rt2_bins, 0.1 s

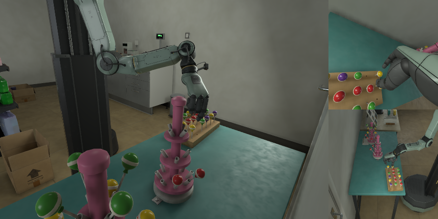R 472 307 134, -10 0 -99, 95 -29 -10, 27, tips 19 24 149, 20 88 150, 8 52 89, -14 48 80. Base. Camera 993 -219 418, -77 54 -35, 57 82 3

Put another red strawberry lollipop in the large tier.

0 117 131 125 129 122 131 196 128 128 128 128 128 128 128 128 128 128 128 128 128 128 128
